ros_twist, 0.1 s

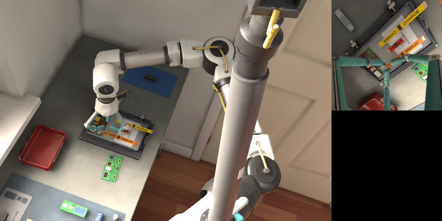R 581 -53 800, -1 -1 -100, -79 61 0, 22, tips 0 -17 167, 15 8 167, -15 9 167. Camera -29 344 2037, 37 -42 -83, -62 -77 11

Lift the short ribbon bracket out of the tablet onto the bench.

twist: {linear: {x: 0.023, y: 0.050, z: -0.001}, angular: {x: 0.01, y: -0.01, z: -0.71}}
gripper: {position: 0.022}
thumb: {thumb_x: 0.000, thumb_y: 0.000, thumb_z: 0.000}
index: {index_x: 0.000, index_y: 0.000, index_z: 0.000}
middle: {middle_x: 0.000, middle_y: 0.000, middle_z: 0.000}
